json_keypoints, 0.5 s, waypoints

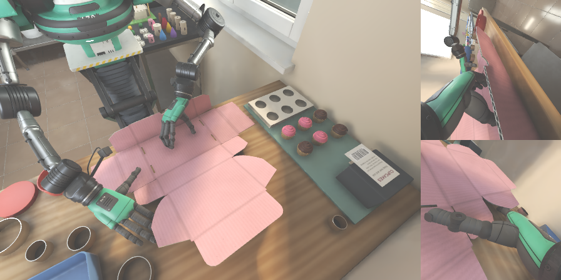R 658 -108 828, 21 13 -97, 79 56 25, 96, tips 120 1 49, 25 138 103, 4 155 101, -18 147 95, -38 123 85. L 487 109 867, 52 5 -85, -14 99 -4, 85, tips 14 3 124, 21 -97 126, 4 -96 125, -13 -97 122, -27 -96 107. Base. Camera 883 3 1397, -51 29 -81, 50 87 0
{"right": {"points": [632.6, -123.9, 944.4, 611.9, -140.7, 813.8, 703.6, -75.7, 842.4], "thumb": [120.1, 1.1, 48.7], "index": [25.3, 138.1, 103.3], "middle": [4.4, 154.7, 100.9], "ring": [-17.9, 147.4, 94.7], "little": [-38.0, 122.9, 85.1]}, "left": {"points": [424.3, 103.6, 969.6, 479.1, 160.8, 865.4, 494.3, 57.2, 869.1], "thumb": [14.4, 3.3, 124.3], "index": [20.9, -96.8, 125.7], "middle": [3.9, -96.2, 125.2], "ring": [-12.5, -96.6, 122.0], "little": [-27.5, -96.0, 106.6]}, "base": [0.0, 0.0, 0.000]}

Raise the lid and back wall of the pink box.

{"right": {"points": [645.1, -124.6, 1013.6, 631.1, -150.4, 883.6, 687.8, -52.7, 909.7], "thumb": [119.9, 0.4, 49.3], "index": [27.0, 142.6, 98.0], "middle": [4.4, 155.4, 100.3], "ring": [-17.8, 144.9, 97.3], "little": [-38.5, 123.4, 84.6]}, "left": {"points": [426.7, 104.4, 950.8, 480.1, 155.2, 845.8, 492.6, 65.2, 847.9], "thumb": [21.4, -1.6, 125.1], "index": [26.8, -96.6, 125.6], "middle": [3.9, -96.4, 125.2], "ring": [-12.5, -96.8, 122.0], "little": [-27.8, -96.7, 106.3]}, "base": [-0.3, -0.1, 0.000]}
